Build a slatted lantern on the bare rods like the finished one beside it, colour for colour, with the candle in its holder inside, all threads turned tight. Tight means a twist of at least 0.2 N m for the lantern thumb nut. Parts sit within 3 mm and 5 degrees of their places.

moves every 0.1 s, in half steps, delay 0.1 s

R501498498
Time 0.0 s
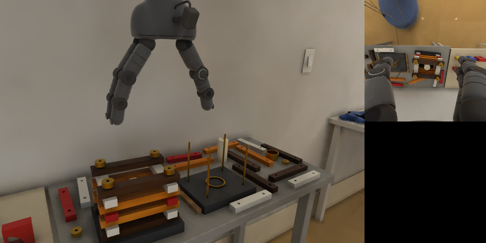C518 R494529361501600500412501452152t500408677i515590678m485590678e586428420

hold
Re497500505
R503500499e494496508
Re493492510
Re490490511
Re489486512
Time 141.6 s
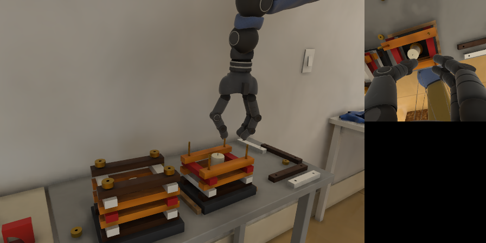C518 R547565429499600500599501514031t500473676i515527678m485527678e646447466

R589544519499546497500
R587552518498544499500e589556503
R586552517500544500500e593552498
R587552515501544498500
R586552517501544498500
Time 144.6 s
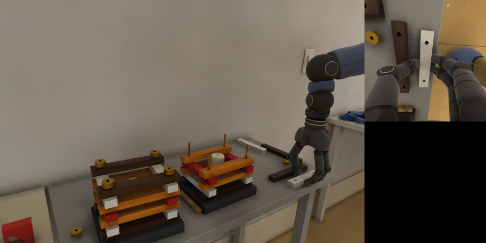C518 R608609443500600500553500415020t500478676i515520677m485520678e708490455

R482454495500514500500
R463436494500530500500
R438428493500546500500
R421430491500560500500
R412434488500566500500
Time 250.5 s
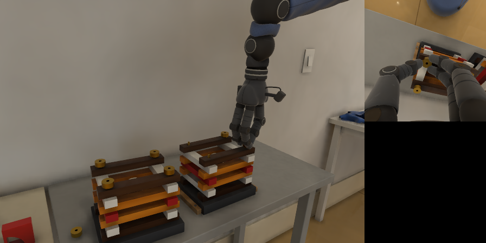C518 R552569425500600500424500435011t500483675i515518678m485516677e645449466

R502500496500596500500e505510503
R502498496500596500500
R502498496500594500500e505508503
R502500496500594500500t500506498i500494498m500495498
R499498497500596500500t500501500i500499500m500499500e504512505
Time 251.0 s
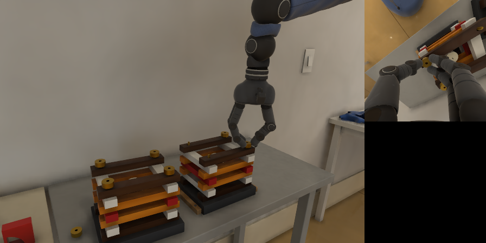C518 R552569424500600500402500518012t500482675i515517678m485516677e645450467

R499498497498590499500t500499500i500501500m500501500e505508503
R501500498500556500500t500498500i500503500m500503500
Rt500497499i500504500m500504500
Rt500494500i500507500m500507500
R499498497500500500500t500492500i500508500m500507501
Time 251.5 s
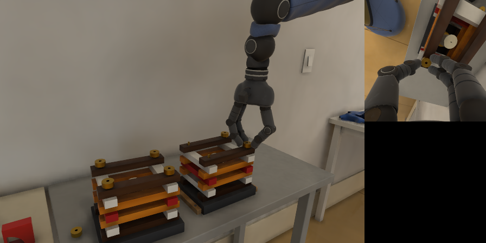C518 R552570424500600500423500564019t500479676i515521678m485519677e644451467

Rt500494501m500506501
R500496496500498500500i500503500m500504501
R502494496500484500500
R501492498500464500500
R501494498500438500500m500501500e507500499
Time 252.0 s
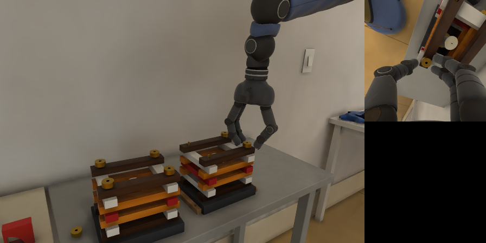C518 R552569424500600500416500554032t500472677i515527678m485526678e645451467

R500496500502416501500
R500496500502406501500e508494497
R500498500500404500500
R500498500501404498500
R500498500503404499500e504496500
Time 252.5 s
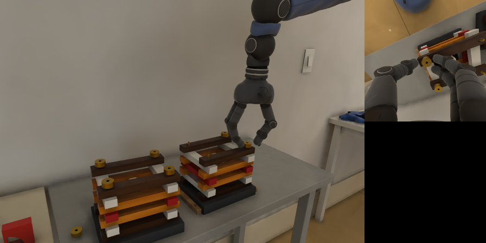C518 R552569425500600500402500481033t500472677i515527678m485526678e645450466

R498496499502404501500
R499496497500406500500
R499498497501406498500e504498502
R498498499502404501500
R496496498502404501500e499496497
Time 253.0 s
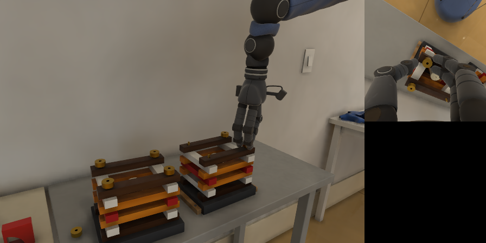C518 R552569425500600500454500411033t500472677i515527678m485527678e645448466

R499498497501404498500
R497496496501404498500e498494499
R497498496502404501500
R497496496502404501500e503496499
R497496496500406500500
